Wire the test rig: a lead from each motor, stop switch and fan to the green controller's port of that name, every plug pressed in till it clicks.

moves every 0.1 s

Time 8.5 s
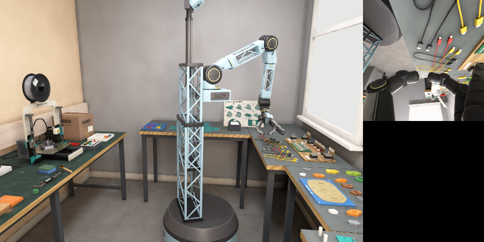C512 R665632716491581442596491473018t500478658i530622659m500519660r470622659e662458736

R499528504483517504500
R500527504485512504500
R499524502489508503500
R499513501
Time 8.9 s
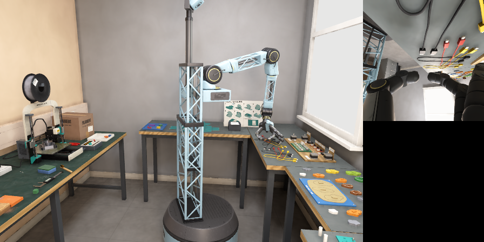C512 R664642717477567430590488459018t500478658i530622659m500519660r470622659e670480742

hold
R500499499
R500500499500500500500
hold
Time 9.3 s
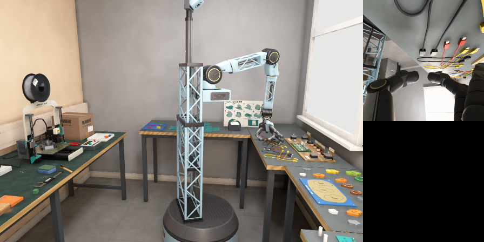C512 R665642717477567430590488459018t500478658i530622659m500519660r470622659e670482743

hold
R501511501500499500500
R501522502
R501526503499498500500
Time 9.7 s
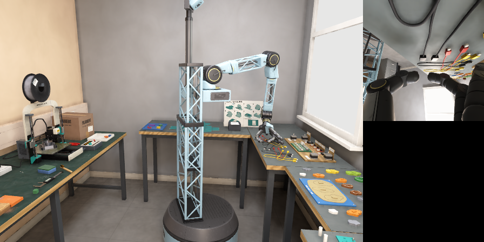C512 R665648717477567429591488460018t500478658i530622659m500519660r470622659e671486744

R502522503
R501513501
R501505500
hold
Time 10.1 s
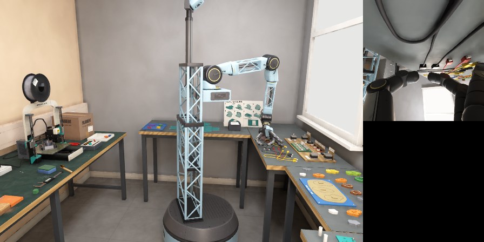C512 R665653718478567429591488461018t500478658i530622659m500519660r470622659e672493745

hold
R500510499501502500500e501508501
R501518498501504500500e503517499
R501514499e503515498
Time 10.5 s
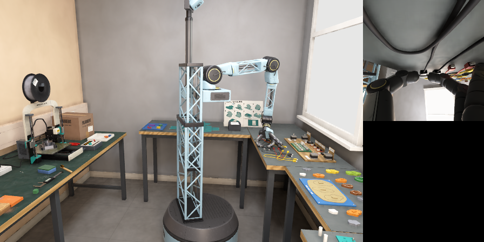C512 R666658717476567430590488458018t500478658i530623659m500519660r470622659e672497745

R501505500e501504499
Ri500502498e501502498
hold
Ri500503497
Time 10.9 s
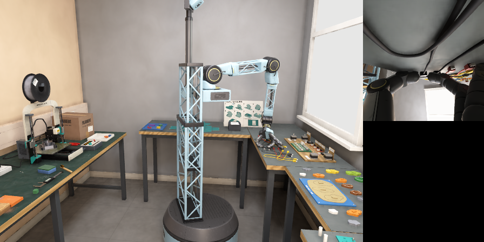C512 R665658717476567430590488458017t500479657i530623659m500519660r470622659e673497745

hold
hold
R500501499i500503496
R500500499t500501501i500502497m500498500r500503498
Rt500504501i500502498m500495500
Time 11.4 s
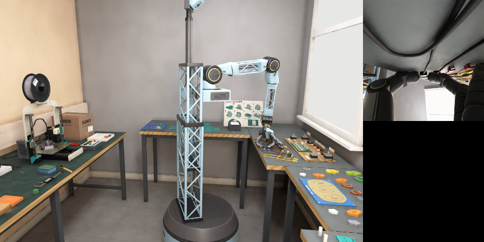C512 R666658717476567430590488458017t500479658i530623659m500519660r470623659e673497745

Rt500505500i500502498m500495500
Rt500505500m500495500
Rt500504500m500495500
Rt500502498i500501499m500494496r500499501
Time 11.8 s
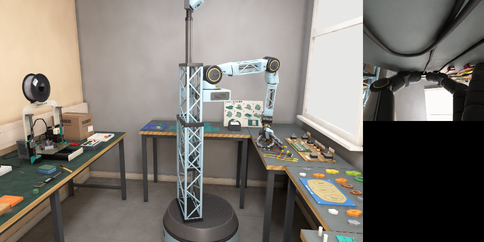C512 R666658717476567430590487458009t500483659i530623659m500515662r470624657e673497745

Rt500508494i500498501m500483489r500494505
Rt500515490i500495504m500474481r500493506
Rt500517488i500492507m500472480r500492506
Rt500519487i500490507m500471480r500492506
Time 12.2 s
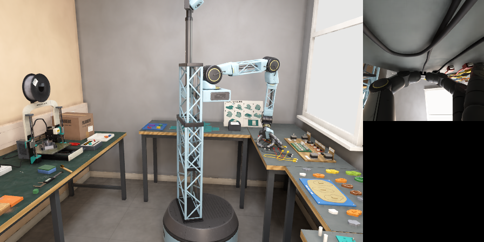C512 R666658717477567430590487458009t500482659i530620662m500514660r470618663e673497745

Rt500520487i500490507r500492506
R498498499i500492506r500492505
R498494499i500492506r500492505
R499487500t500520486i500492506r500492505
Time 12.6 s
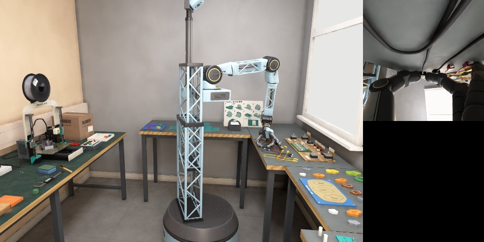C512 R665657717477567430590487458009t500482660i530614665m500514660r470608669e672496745

R500484500i500492505r500492505
R500488500t500517488i500492505m500476485r500492504
Rt500514490i500492505m500481489r500491504
Rt500511493i500492505m500486493r500492504
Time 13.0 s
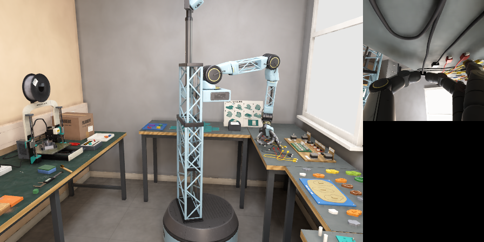C512 R665652717476567430590488458009t500482659i530605672m500514660r470598675e672491744

Ri500494503r500494503
R500498499499500499500i500498501r500497501
R500487492498500497500t500511492i500499500m500484491r500500499
R501476483495501493500t500511493i500498501m500485491r500501499
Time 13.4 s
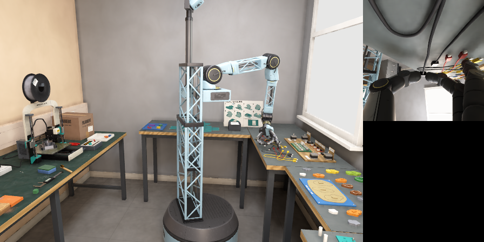C512 R665650716477567429590486458009t500482659i530599675m500514661r470592677e672490744

R502476466492502486500t500510493m500485492e489478518
R502482451489503480500t500511493m500484491r500501500
R502487447489503476500t500513492i500499500m500481489r500501500
R502489448490503475500t500515490m500478486r500501500
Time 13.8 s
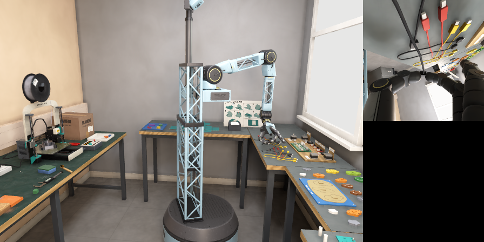C512 R667641698491561421580457458009t500482659i530597676m500514661r470594676e667483753

R502491452492502475500t500517489m500475484
R504492456494502476500t500519487i500498501m500472481
R507493460496501477500t500520486m500471479e491515529
R515492464499501476500m500471480e492514524
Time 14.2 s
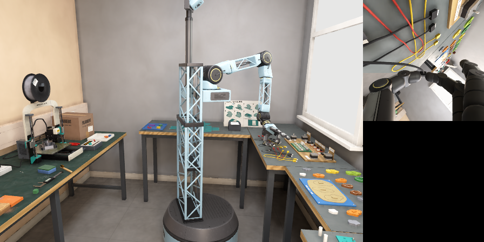C512 R669638678509554417558429460009t500482659i530596676m500514661r470595676e663487764

R523491469502501475500e499507505
R534492483506501474500e507494482
R544494498510501473500e507487478
R550494511514501473500e504482479
